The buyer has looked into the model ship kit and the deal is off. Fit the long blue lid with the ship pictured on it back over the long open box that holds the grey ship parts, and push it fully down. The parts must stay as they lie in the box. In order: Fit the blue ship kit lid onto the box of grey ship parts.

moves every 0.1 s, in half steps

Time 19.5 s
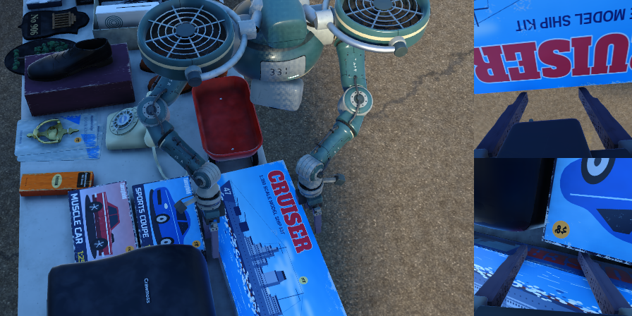C552 R469921502501594467472532590080e432844559 L542919523510599500474503597080e569844565

R499424499 L507424501
R496418499 L509418502
R483418495 L512418505
R470428491 L517428505
R466446490 L523448508
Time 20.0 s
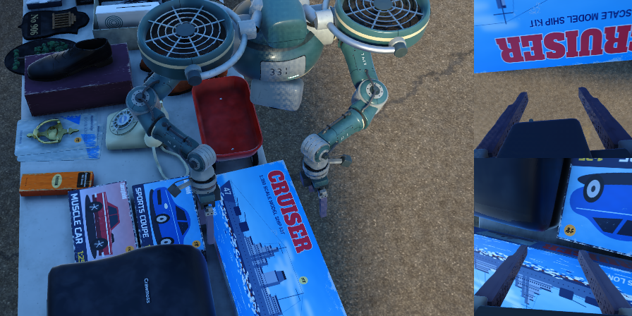C552 R465901501501594466472533590080e426836560 L544899523510600499474503597080e577836563

R470466491 L526466507
R483486495 L519484506
hold
R499500499
hold
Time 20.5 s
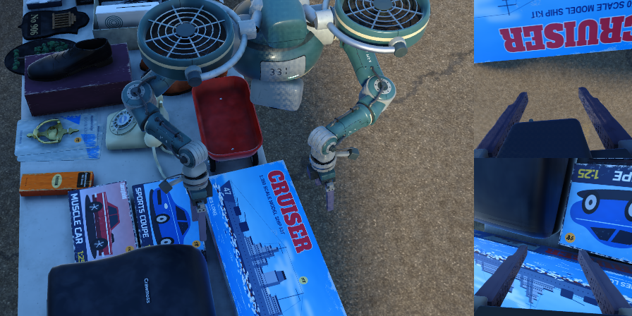C552 R461897499501594467472532590080e424833561 L548894524510600500474503597080e581835564

hold
hold
hold
hold
hold
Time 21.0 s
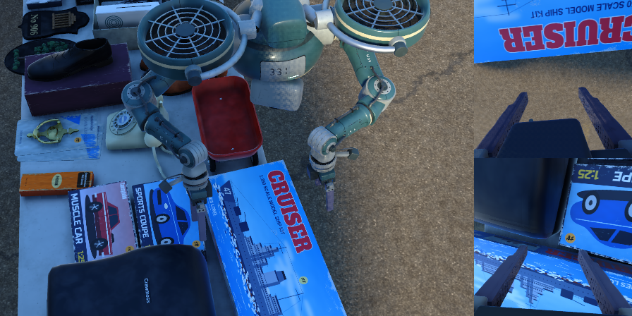C552 R461897499501594467472532590080e424833561 L548895525510599500474503597080e581835564

done
